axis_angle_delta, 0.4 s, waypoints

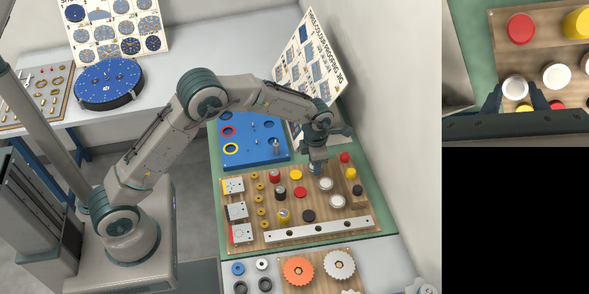R 621 168 25, 0 0 -100, -1 -100 0, 45. Base. Camera 400 -576 1037, -4 66 -75, 99 -10 -14

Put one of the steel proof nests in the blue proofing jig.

position: -0.8 0.1 2.8; rotation: -0.45 -0.89 -0.05 0.1; gripper: 3.5
base: 0.0 0.0 0.0
